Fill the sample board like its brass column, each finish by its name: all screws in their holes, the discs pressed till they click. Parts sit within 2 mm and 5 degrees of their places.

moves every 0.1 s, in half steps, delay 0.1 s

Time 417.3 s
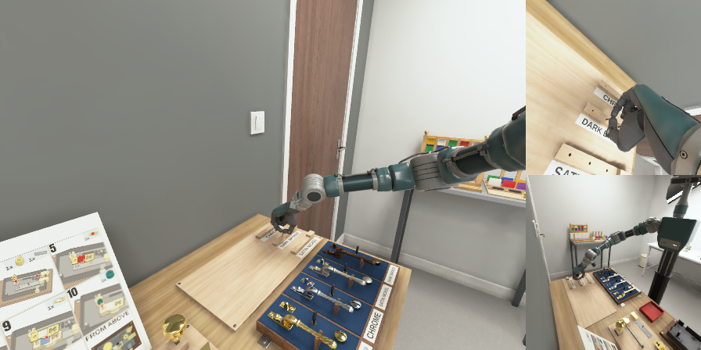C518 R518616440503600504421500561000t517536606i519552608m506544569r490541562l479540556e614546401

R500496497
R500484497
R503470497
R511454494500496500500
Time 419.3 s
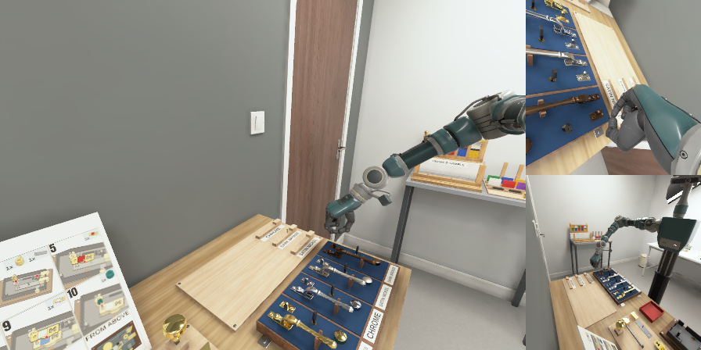C518 R561607425499600506400499496000t517536606i519552607m506544568r490541561l479540555e646509403

hold
hold
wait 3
R498498494
hold
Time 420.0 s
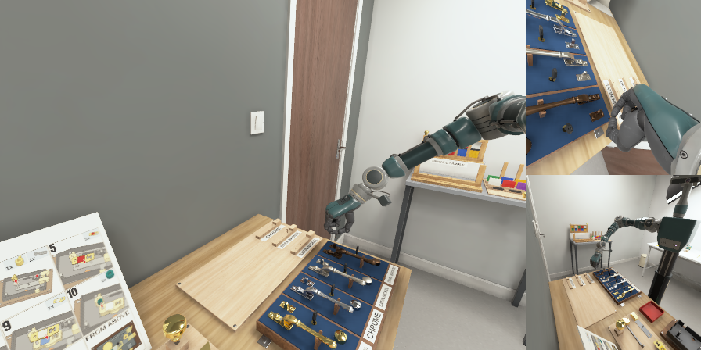C518 R561607424499600506400500496000t517536606i519552607m506544568r490541561l479540555e646509403

hold
hold
R491504492495500494500
R484510487493500488500
R483514488494500487500
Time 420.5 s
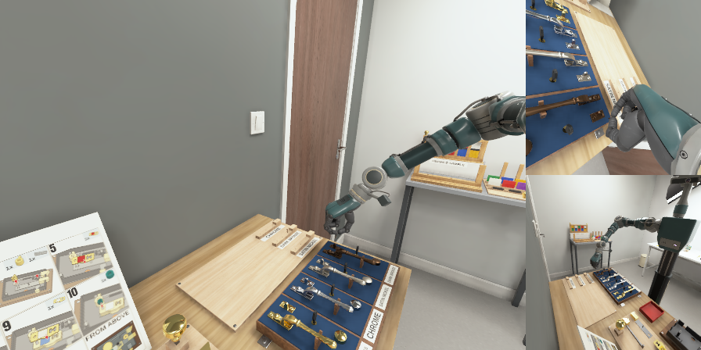C518 R560608423502600504400502496000t517536606i519552607m506544568r490541561l479540555e645512403

R488516492497500490500
R495514494
R501510494499500498500
R502510496
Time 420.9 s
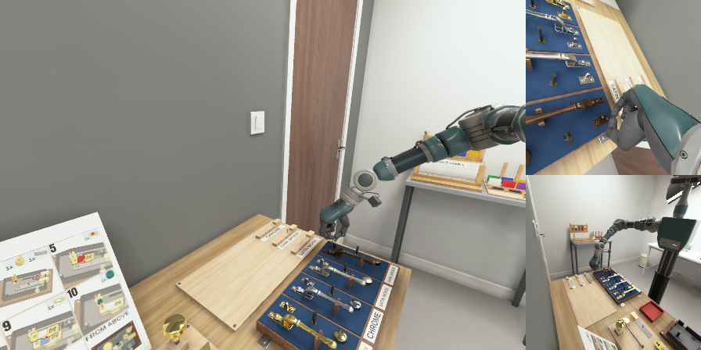C518 R558611422508600501400508496000t517536606i519552607m506544568r490541561l479540555e643516403

R499510496
R499510496
R500510497
R500512497
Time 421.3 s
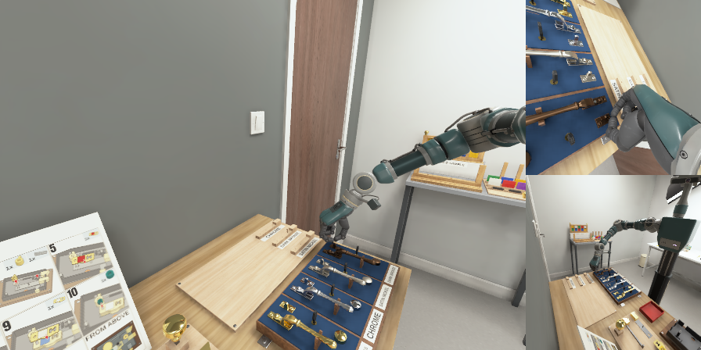C518 R558614422508600501400508496000t517536606i519552607m506544568r490541561l479540555e643518403

R500510497i500498499
R500506497t500501500i500499500
Rt500499500i500501500
Rt500498500i500502500
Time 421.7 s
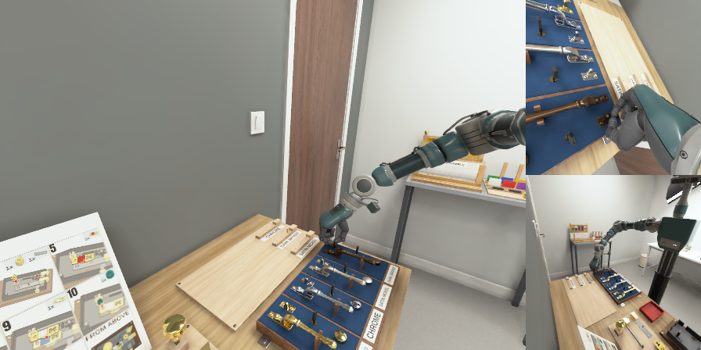C518 R558616422508600501400508495000t517536606i519551608m506544568r490541561l479540555e642520403

Rt500497500i500503500
Rt500496500i499507500m500500502r500500502l500500501
Rt500498500l500500502
Rt500501500i499505500m500500502r500500502
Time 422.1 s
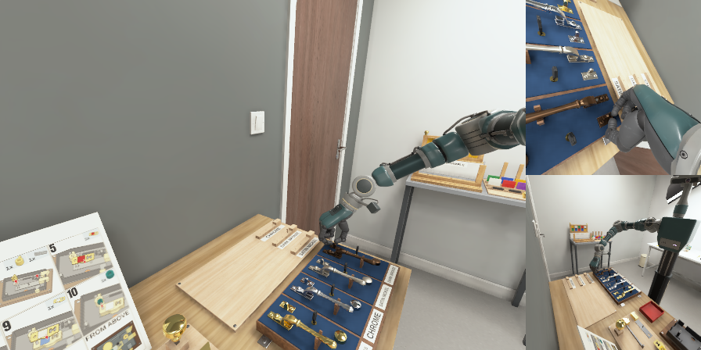C518 R558616422508600501400508495002t517533606i519557607m506544569r490541562l478540556e642519403

Rm500500502r500500502l500500502
Rt500501500m500500502r500500502
Rm500500502
Rm500500502r500499501l500499501
Rm500500502r500499501
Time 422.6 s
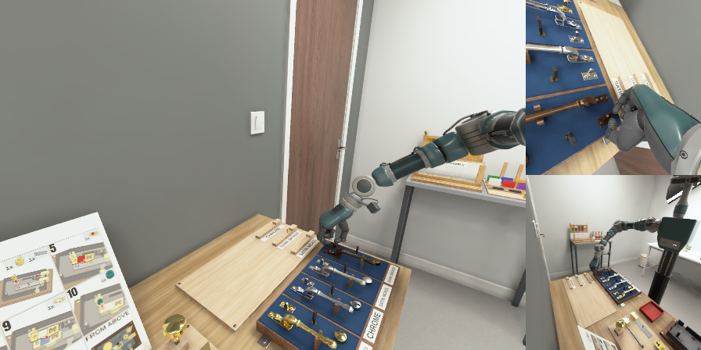C518 R558616422508600501400508495003t517534606i518560608m506543573r490541565l478540559e642519403

R501496494t500497500i500502500
R501482494l501500501
R499466498
R488450505501506502500l501500501
R478444511501514502500
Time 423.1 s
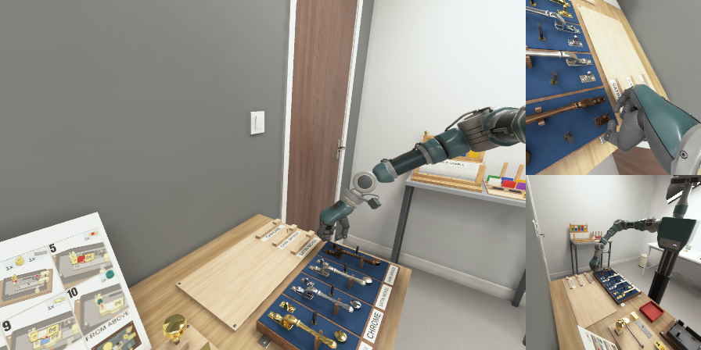C518 R557610423508600501400508497007t517531606i518562608m506544574r490540566l479540560e643516403

R461452524501524502500
R445468534501530504500
R436482539504534505500
R435492540504536505500e464542506
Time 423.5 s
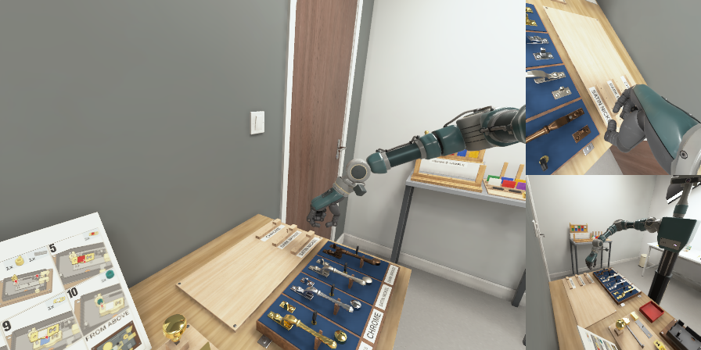C518 R547602430506600501402506517007t517531606i518562608m506544574r490540566l479539560e640520404

R435496540504538505500e454544507
R438498541505538503500
R439504539505538503500
R439512539505536503500
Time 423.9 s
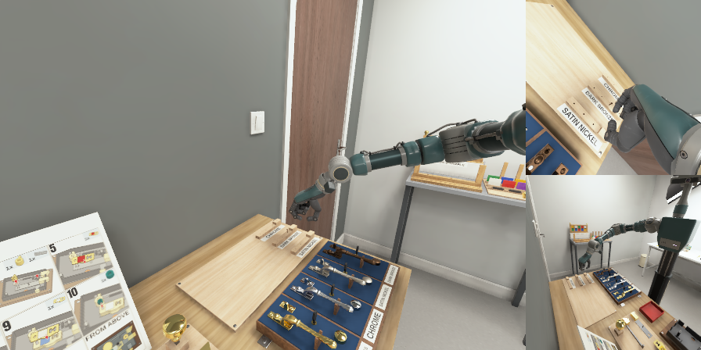C518 R534602439504600502410502543007t517531606i518562608m506544574r490540566l479539560e630529405

R444526536507532502500
R453540528506526501500
R471544516504516502500
R489540506501508502500
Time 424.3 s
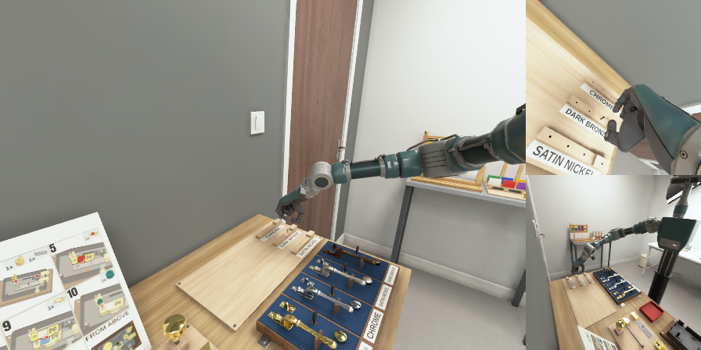C518 R523610446503600504420500560007t517531606i518562608m506544574r490540566l479539560e618540404

R500524500
hold
hold
hold
R501510494
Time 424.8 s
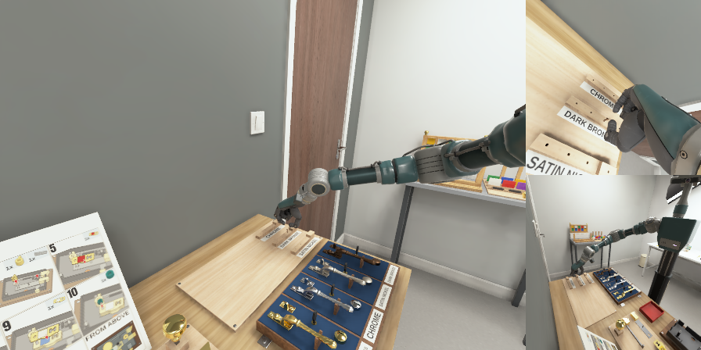C518 R523613447503600504420500561007t517531606i518562608m506544574r490540566l479539560e617541403

R501518494
R502520496
R502516499
hold
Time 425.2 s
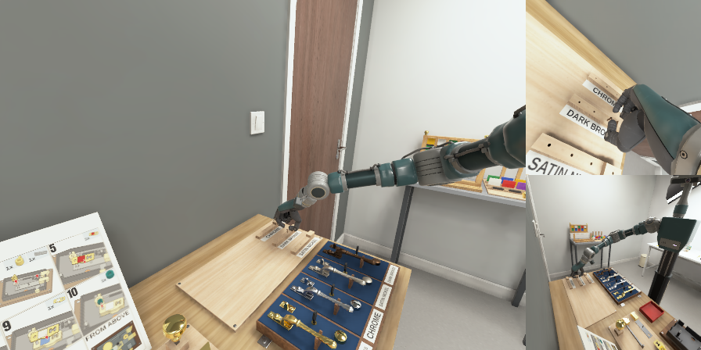C518 R523616446503600504420500561007t517531606i518562608m506544574r490540566l479539560e616543402

hold
hold
Rt500505500i500495500
hold
Ri500495500
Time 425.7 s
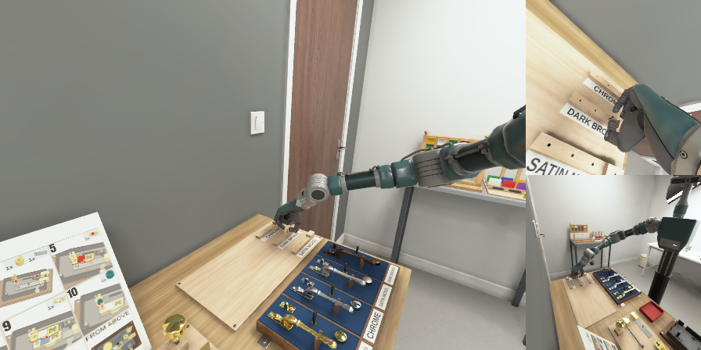C518 R523617447503600504420500561003t517533606i518560608m506544574r490540566l479539560e616543402

Ri500495500
Rt500501500i500495500
Rt500501501i500495500
Rt500502500i500496499
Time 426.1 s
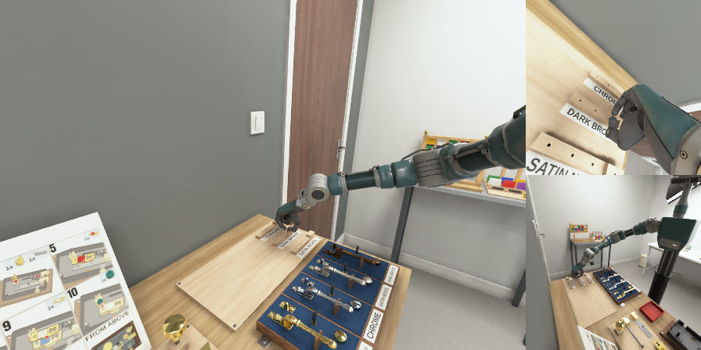C518 R523617447503600504420500561000t517537606i519554608m506543574r490540566l479539560e616543402

Rt500499500i500499499
Rt501501498i501498498m500500498r500500498l500500498
R500500497m500500497r500500497
R499496496t500502499i500497499m500500497l500500497
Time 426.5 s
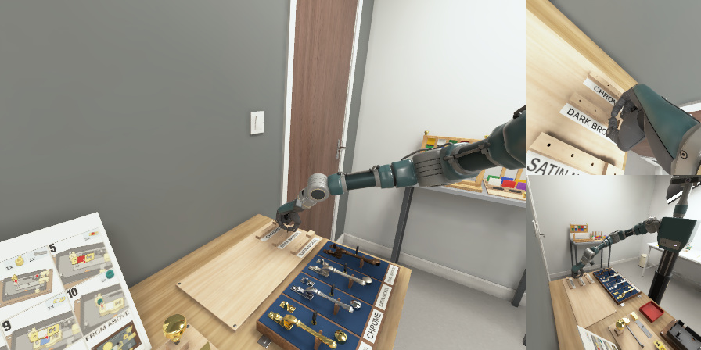C518 R523617447503600504420500561000t518537606i519553607m506544573r490540565l479539559e616543402

R500488497m500500497r500500497
R500486497m500500497r500501498l500500498
hold
Rr500501499
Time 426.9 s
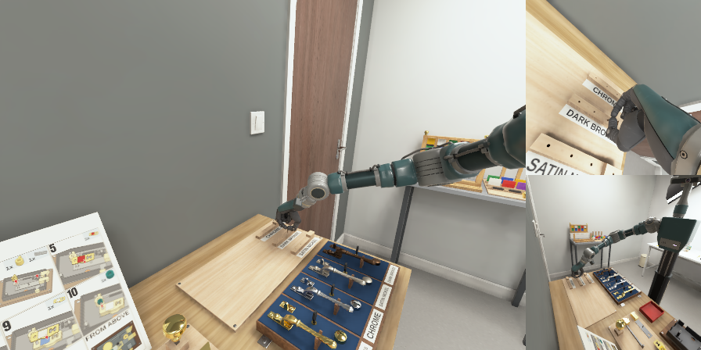C518 R523616446503600504420500560000t517536606i519552608m506544569r490541561l479540556e616543402

hold
hold
hold
hold
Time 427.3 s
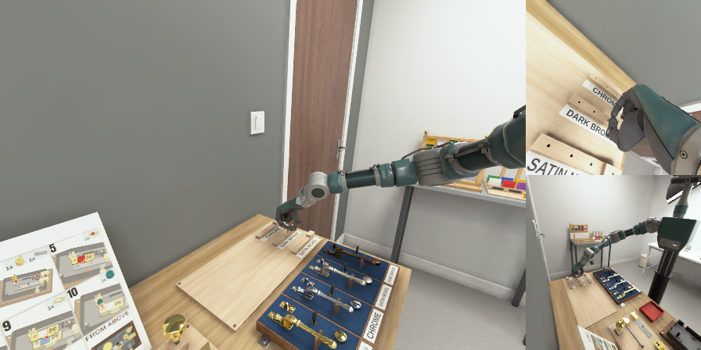C518 R523616447503600504420500561000t517536606i519552608m506544568r490541561l479540556e616543402

R503498497
hold
R503498497
hold
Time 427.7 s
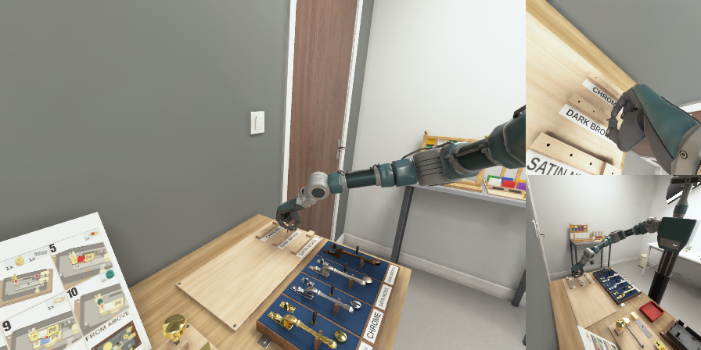C518 R523616447503600504420500561000t517536606i519552608m506544568r490541561l479540556e616543402

hold
R500484497
R502470496502502499500
R508454491503506500500
